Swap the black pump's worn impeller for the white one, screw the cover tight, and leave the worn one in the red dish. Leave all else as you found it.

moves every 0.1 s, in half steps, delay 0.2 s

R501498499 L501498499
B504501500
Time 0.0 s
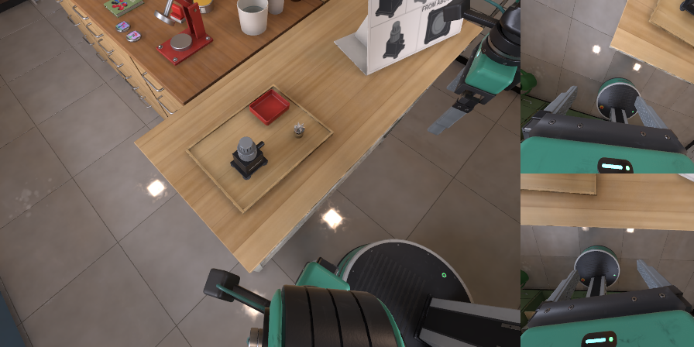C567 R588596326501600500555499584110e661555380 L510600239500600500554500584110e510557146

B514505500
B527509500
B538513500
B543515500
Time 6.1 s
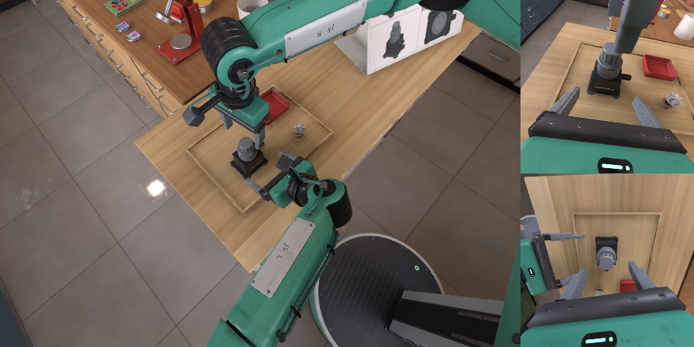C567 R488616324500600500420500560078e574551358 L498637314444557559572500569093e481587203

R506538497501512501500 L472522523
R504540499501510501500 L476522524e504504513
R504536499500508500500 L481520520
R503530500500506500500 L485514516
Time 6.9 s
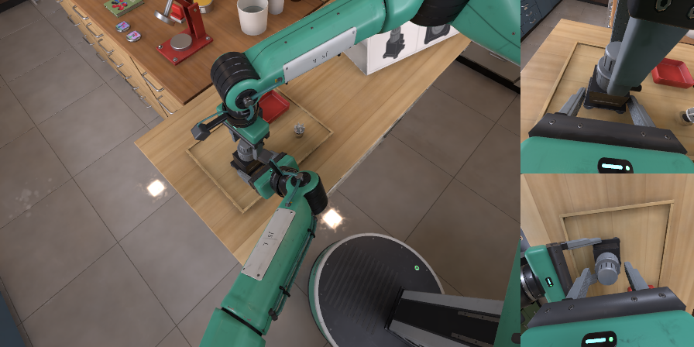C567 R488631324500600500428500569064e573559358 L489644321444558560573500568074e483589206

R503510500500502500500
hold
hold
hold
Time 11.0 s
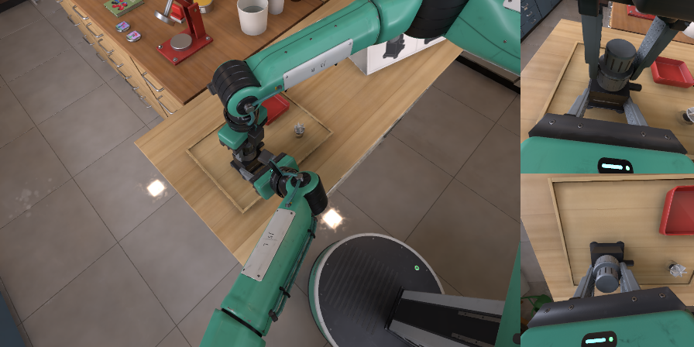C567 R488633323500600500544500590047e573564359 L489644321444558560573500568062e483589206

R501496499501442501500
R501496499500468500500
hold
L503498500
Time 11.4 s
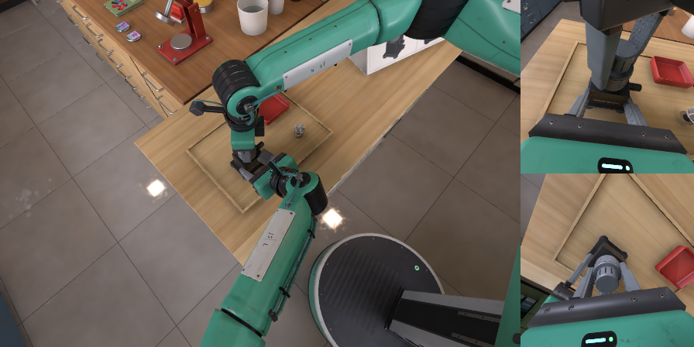C567 R488633323500600500491500600047e573564359 L489644320444558559573500569062e483589206

hold
R501496499500500503510
hold
hold
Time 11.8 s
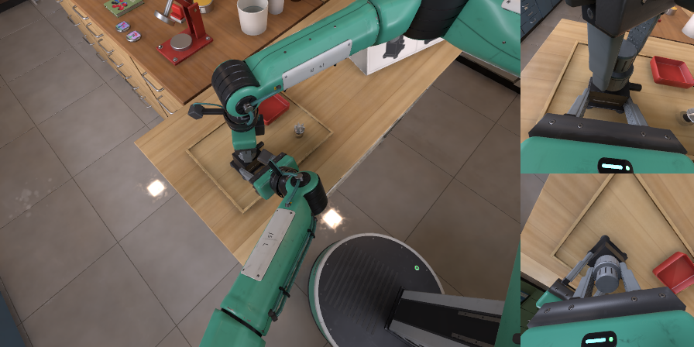C567 R488633323500600500488500599050e573564359 L489644320444558559573500569062e483589206

R503500500
R503500500500506500500
R503498500500526500500
R503498500500552500500
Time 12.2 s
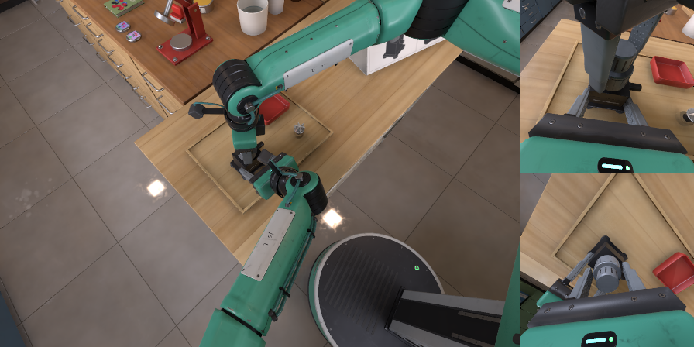C567 R488633323499600500490500600057e574564359 L489644320444558559573500569062e483589206

R501498499499576499500
R501498499499594499500
R503498497500600500500
R504498499500602500500e497494497
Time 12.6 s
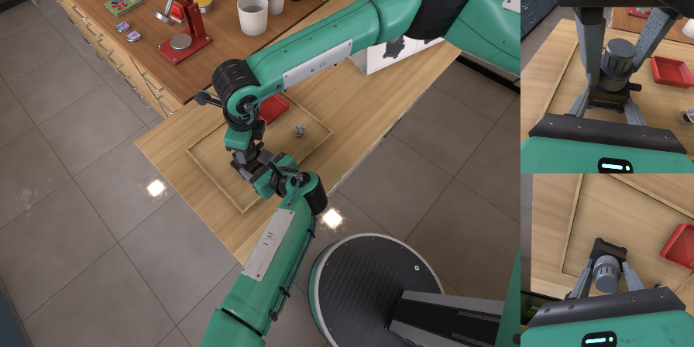C567 R488633323500600500543500590057e573564359 L489644320444558559573500569062e483589206

R503498500499600501500
R501498499499602501500
R503498500500602500500
R503498500500602500500
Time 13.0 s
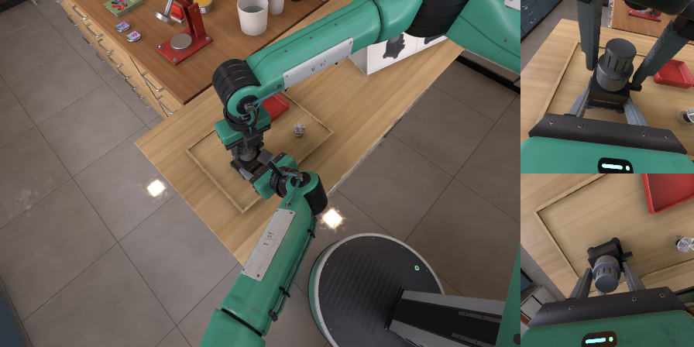C567 R488633323500600500591500542057e573563359 L489644320444558559573500569062e483589206

R501498499499600501500
R501498499499602501500
R503498500499602499500
R504498499499602499500
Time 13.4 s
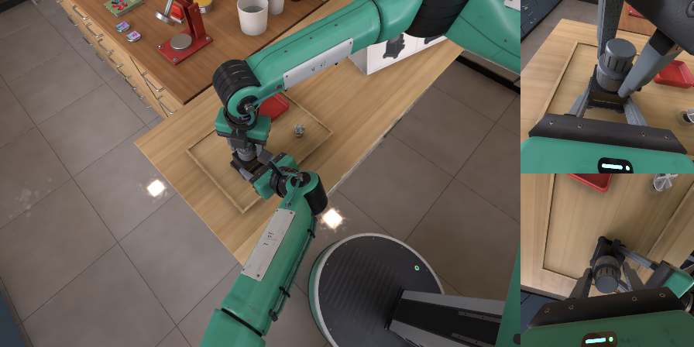C567 R488633323499600500590501457057e573563359 L489644320444558559573500569062e483589206

R503498497500602500500e497494497
R501498499500600500500
R503498500500602500500
R503498500500602500500
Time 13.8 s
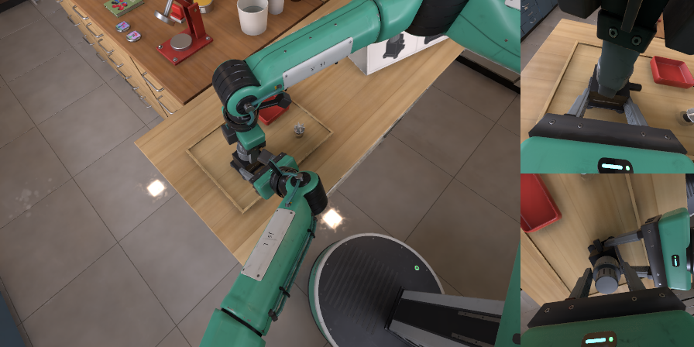C567 R488633323500600500542500409057e573563359 L489644320444558559573500569062e483589206

R503496500500600500500
R501496499500598500500
R501498499500580500500
R501498499500558500500
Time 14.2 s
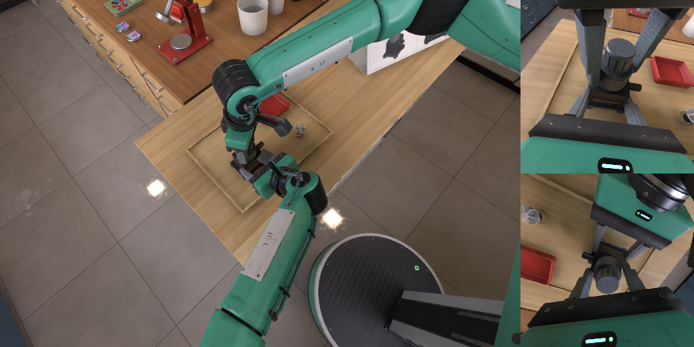C567 R488633323500600500458500409057e573562358 L489644320444558559573500569062e483589206

R503498500500532500500
R503498500501512501500
hold
R501498499500500500500
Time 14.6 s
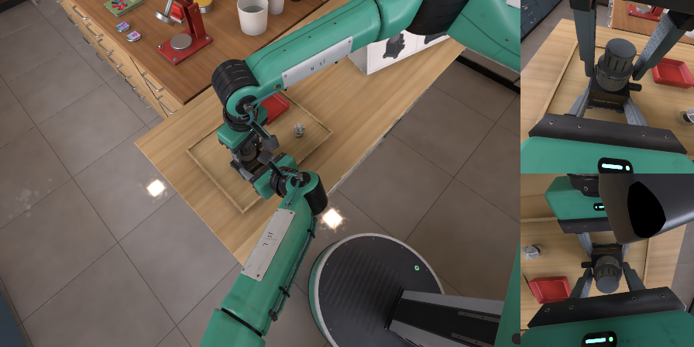C567 R488633323500600500434500425057e573562358 L489644320444558559573500569062e483589206

R503498500500500500477
hold
hold
hold
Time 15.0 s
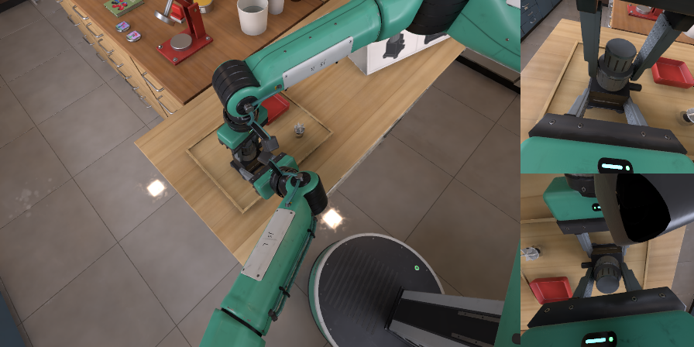C567 R488633323500600501434500425047e573562358 L489644321444558559573500569062e483589206

R501498499499496501500
R501498499500474500500
R501498499500448500500
R501498499500422500500
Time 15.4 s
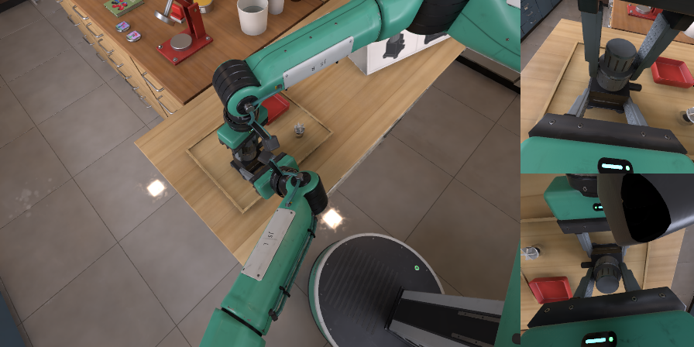C567 R488633323500600500437500422046e573562359 L489644321444558559573500569062e483589206

R501496499500404500500
R501496499500400500500
R501496499500398500500
R501496499500396500500
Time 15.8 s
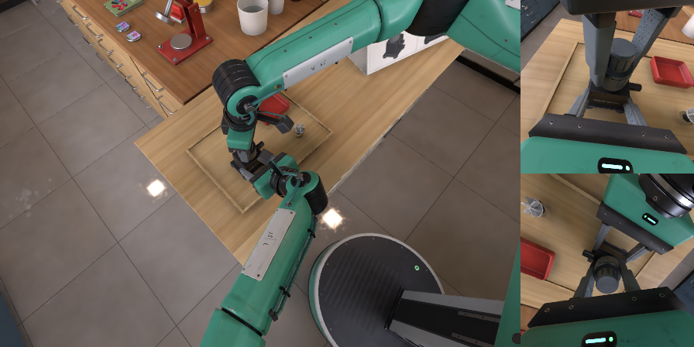C567 R488633323500600500494500400046e573562358 L489644321444558559573500569062e483589206

R501496499501396501500e499498499
R501496499501396501500
R501496499500398500500
R501496499500398500500
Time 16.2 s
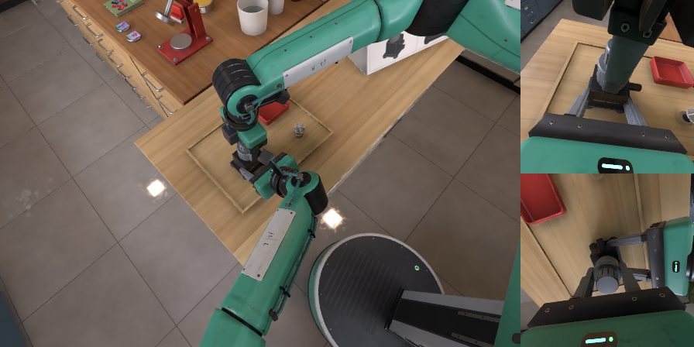C567 R488632324500600500568500426046e573563359 L489644321444557559573500569062e483589206

R503496497501396501500
R503496497501398501500
R503496497500398500500
R503498497500396500500
